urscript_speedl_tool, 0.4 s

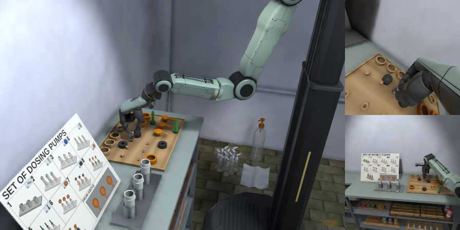R -143 818 1286, 0 100 0, -97 0 23, 9, tips 20 34 148, 21 71 150, 8 53 78, -14 50 71. Camera 883, 2 50 87, 100 -4 0

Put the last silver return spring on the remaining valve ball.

speedl(in_tool([0.118, -0.066, -0.109, 0.00, -0.01, 0.00]), a=5)
rq_move(255)
set_thumb([0.000, 0.000, 0.000])
set_index([0.000, 0.000, 0.000])
set_middle([0.000, 0.001, -0.003])
set_ring([0.000, 0.002, -0.004])
